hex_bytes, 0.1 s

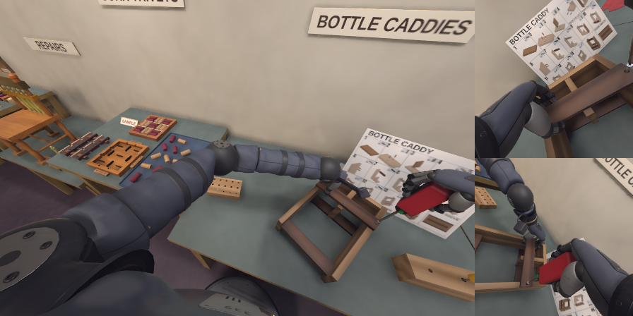R 459 369 198, 0 99 11, -22 -11 97, 32, tips -5 22 121, 23 65 124, 6 73 125, -12 74 122, -27 68 109. L 374 545 338, 11 99 -3, -79 7 -60, 40, tips 15 -18 125, 21 -72 125, 4 -73 125, -13 -74 122, -27 -69 109. Base. Head 20 47. Camera 673, 0 73 68, 100 0 0

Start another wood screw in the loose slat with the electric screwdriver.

800800800800800800D34800800800800800800800800800800800800800800800800800800800800800BD7800800800800800800800800800800800800800800800800800800800800
